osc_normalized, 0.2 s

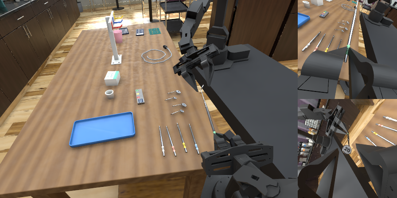R 318 -75 994, 4 87 -49, 71 -37 -61, 38. L 331 67 924, -5 -90 -44, -100 5 2, 5. Camera 537 320 1315, -10 -76 -64, -98 19 -7

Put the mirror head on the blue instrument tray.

[-0.004, 0.000, 0.006, 0.024, 0.588, -0.326, -0.14, 0.000, 0.000, 0.000, 0.000, 0.000, 0.000, 0.99]
